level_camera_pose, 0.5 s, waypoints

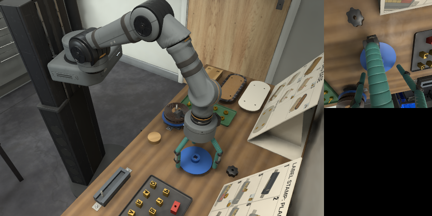R 114 719 530, 0 100 -1, -2 -1 -100, 128. Base. Camera 746, 0 67 74, 100 1 0
R529680383500600499498499400128 B500500500

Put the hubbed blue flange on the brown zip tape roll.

R529684383500600499499499400107
